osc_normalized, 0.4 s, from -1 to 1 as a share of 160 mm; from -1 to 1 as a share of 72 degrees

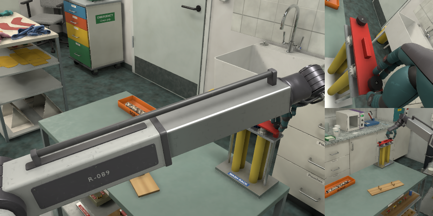R 854 76 273, 2 0 -100, 38 93 1, 33, tips 15 24 122, 24 72 123, 7 72 122, -8 31 78, -18 32 70. Base. Camera 147 -568 818, 37 79 -49, 91 -41 2

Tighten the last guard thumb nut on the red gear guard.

[0.003, 0.004, -0.006, 0.000, 0.000, 0.000, 0.37, 0.001, 0.018, 0.000, 0.000, -0.025, 0.000, 0.000, -0.013, 0.000, 0.000, 0.000, 0.000, 0.000, 0.000, 0.000, 0.000, 0.000, 0.000]
